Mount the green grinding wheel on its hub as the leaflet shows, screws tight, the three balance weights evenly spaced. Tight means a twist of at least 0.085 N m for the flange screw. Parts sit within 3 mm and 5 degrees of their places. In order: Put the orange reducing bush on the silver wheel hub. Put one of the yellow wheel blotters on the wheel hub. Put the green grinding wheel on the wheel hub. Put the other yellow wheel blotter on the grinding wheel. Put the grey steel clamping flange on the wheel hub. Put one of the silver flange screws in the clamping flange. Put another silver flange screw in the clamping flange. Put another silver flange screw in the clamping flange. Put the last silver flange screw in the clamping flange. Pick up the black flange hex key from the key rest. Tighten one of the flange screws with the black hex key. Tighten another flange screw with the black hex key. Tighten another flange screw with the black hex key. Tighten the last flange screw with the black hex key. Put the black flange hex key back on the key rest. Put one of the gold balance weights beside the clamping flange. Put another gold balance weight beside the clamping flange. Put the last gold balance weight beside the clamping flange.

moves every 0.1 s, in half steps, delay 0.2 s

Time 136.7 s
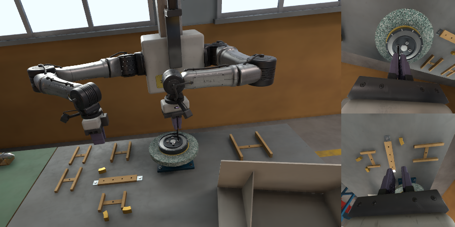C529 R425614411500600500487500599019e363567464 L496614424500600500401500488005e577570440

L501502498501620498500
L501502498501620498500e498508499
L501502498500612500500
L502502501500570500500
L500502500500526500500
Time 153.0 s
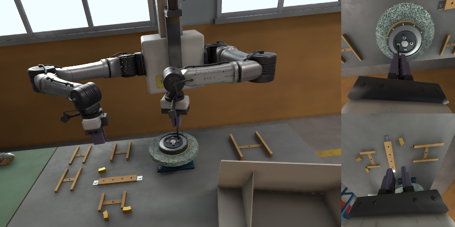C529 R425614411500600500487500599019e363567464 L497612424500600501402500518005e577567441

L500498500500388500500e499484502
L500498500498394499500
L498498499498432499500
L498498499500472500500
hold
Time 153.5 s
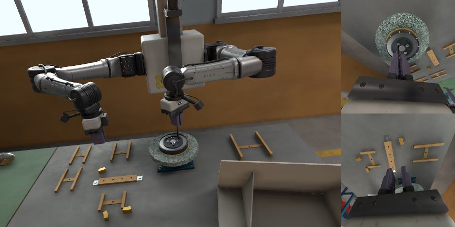C529 R425614411500600500487500599019e363567464 L497611424500600500433500426005e577563441

L500500500500498500500
hold
hold
hold
hold
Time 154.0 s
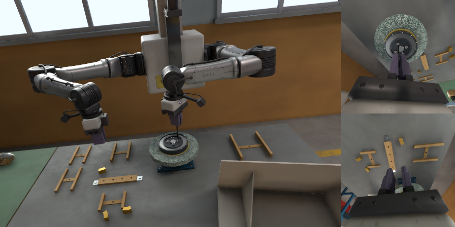C529 R425614411500600500487500599019e363567464 L496610424500600500443500418005e576562441

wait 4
L502506501500526500500
L502510501502554501500
L502512501502566501500
L500510500500562500500
L500510500500538500500
L500510500500514500500
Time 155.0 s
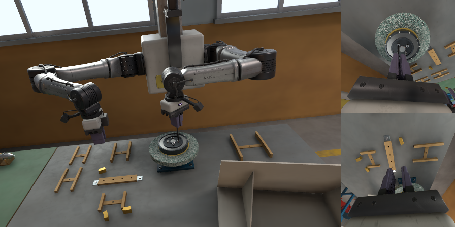C529 R425614411500600500487500599019e363567464 L497612424500600501421500439005e577565441

L500508500
L500506500e502496501
L500504500500504500500
L500502500500512500500
L502502501500522500500
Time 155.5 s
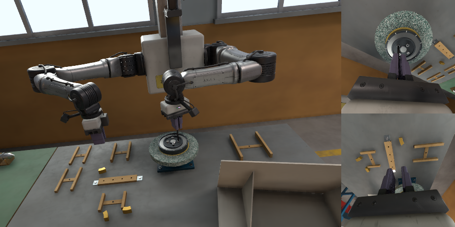C529 R425614411500600500487500599019e363567464 L496614424500600501411500454005e577567441

L502502501500530500500
L502502501501532498500
L500502500501530498500
L500502500500520500500
hold
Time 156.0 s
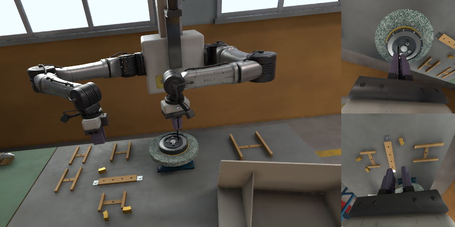C529 R425614411500600500487500599019e363567464 L497614424500600501404500473005e577567441

hold
L500502500500516500500
L502502501500532500500
L502502501500538500500
L502502501500536500500
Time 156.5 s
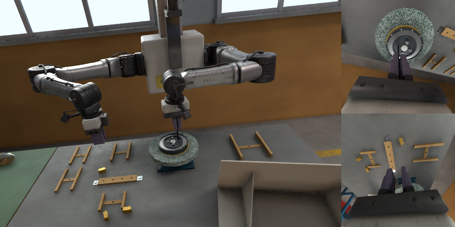C529 R425614411500600500487500599019e363567464 L497614424500600501401500489005e577568440

L500502500501522498500e500498500
hold
hold
hold
L502502501500516500500
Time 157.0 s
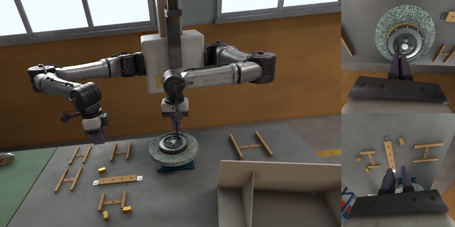C529 R425614411500600500487500599019e363567464 L497614424500600501400500509005e577568440

L502502501500532500500
L502502501500538500500
L502502501500536500500
L500502500501522498500
L500502500501508498500
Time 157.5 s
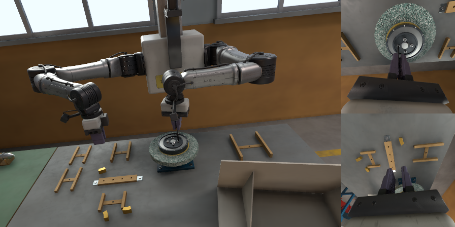C529 R425614411500600500487500599019e363567464 L497614424500600500404500527005e577569440

hold
hold
L502502501500516500500
L502502501500532500500e502496501
L502502501500538500500
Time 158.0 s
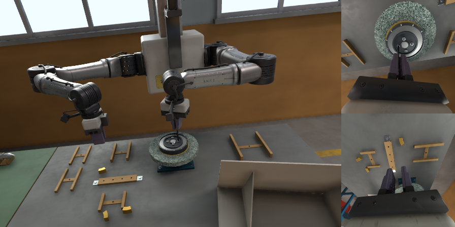C529 R425614411500600500487500599019e363567464 L497614424501600501407500536005e576569440

L502502501500536500500
L500502500500522500500
hold
hold
L502502501500516500500
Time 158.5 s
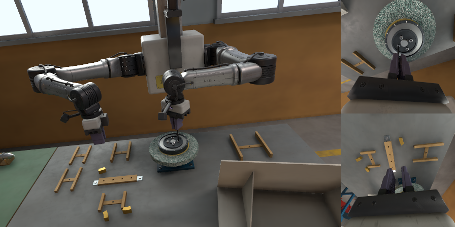C529 R425614411500600500487500599019e363567464 L497614424500600500420500560005e577569440

L502502501501532498500
L500502500501538498500
L500502500500536500500
L502502501500524500500
hold
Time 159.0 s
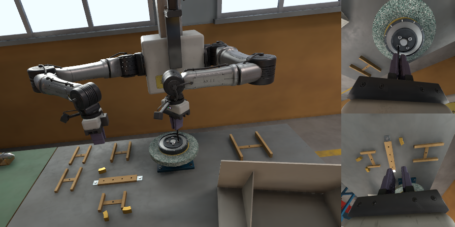C529 R425614411500600500487500599019e363567464 L497614424501600500432500574005e576569440

hold
hold
L500502500500516500500
L500502500500528500500
L500502500501522498500
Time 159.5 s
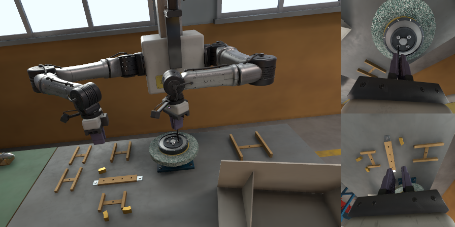C529 R425614411500600500487500599019e363567464 L497614424501600500440500580005e577570440

hold
hold
L502502501500516500500
L502502501500530500500e500498500
L502502501500524500500
